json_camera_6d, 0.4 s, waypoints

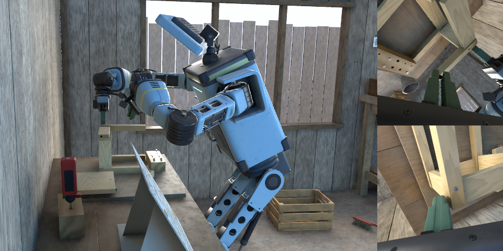R -378 0 2048, 3 99 -14, 15 -15 -98, 0. L -237 -42 1902, -29 60 74, -59 -73 35, 6. Base. Camera 1405, 2 -98 -21
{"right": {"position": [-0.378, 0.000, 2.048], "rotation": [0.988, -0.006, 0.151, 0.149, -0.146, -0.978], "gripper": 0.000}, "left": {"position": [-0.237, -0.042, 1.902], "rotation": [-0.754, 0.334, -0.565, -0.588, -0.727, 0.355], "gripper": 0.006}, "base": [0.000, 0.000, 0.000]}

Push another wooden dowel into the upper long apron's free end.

{"right": {"position": [-0.378, 0.000, 2.047], "rotation": [0.988, -0.006, 0.151, 0.149, -0.146, -0.978], "gripper": 0.000}, "left": {"position": [-0.296, -0.024, 1.846], "rotation": [-0.462, 0.737, -0.493, -0.860, -0.508, 0.047], "gripper": 0.000}, "base": [0.000, 0.000, 0.000]}
